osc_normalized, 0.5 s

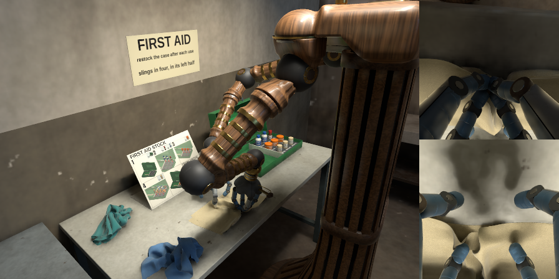R 517 137 838, 4 -1 -100, -74 -68 -3, 100, tips 0 -60 179, 59 0 179, 0 59 179, -59 0 179. L 333 146 838, 21 -1 -98, -66 74 -15, 1, tips 0 8 179, 11 1 180, 0 -13 178, -16 -2 179. Base. Camera -231 1122 1678, 56 -73 -40, -81 -59 -5

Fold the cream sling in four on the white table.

[0.001, -0.004, 0.018, -0.008, -0.046, -0.001, -0.03, 0.000, 0.000, 0.000, 0.000, 0.000, 0.000, 0.000, 0.000, 0.000, 0.000, 0.000, 0.000, 0.000, 0.000, 0.000, 0.000, 0.000, 0.000, 1.00, 0.000, 0.000, 0.000, 0.000, 0.000, 0.000, 0.000, 0.000, 0.000, 0.000, 0.000, 0.000, 0.000, 0.000, 0.000]
